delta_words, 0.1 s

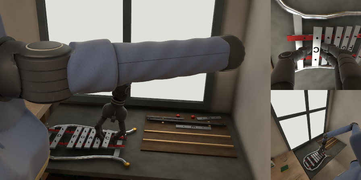R -113 775 1191, -24 97 2, -97 -24 10, 27, tips 0 -26 177, 15 24 178, -15 24 177. Base. Camera 827, 1 41 91, 100 -2 0

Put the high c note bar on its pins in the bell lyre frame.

R right 2 up 10 ccw 1 open 2t500500500i500502501m500502501 B500500500
